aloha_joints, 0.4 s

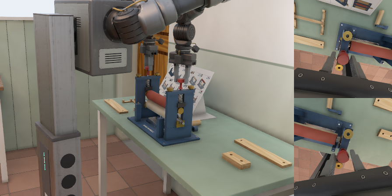R joints 117 25 -117 136 -62 7 -3, 386 -180 284, 0 1 -100, 34 -94 0, 40. L joints 114 19 -114 122 -64 11 2, 435 136 285, 0 0 -100, -15 -99 0, 40. Torso joints 838. Base. Camera -540 -1205 582, 57 78 -27, 81 -58 3
[1.994, 0.326, -1.997, 2.127, -1.121, 0.194, 0.041, 0.36, 2.045, 0.435, -2.043, 2.365, -1.085, 0.120, -0.056, 0.36, 0.838, 0.000, 0.000, 0.000]

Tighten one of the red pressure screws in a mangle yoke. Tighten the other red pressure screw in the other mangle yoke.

[1.961, 0.337, -1.950, 2.128, -1.170, 0.182, 0.969, 0.36, 2.033, 0.439, -2.031, 2.371, -1.100, 0.109, -0.977, 0.36, 0.839, 0.000, 0.000, 0.000]
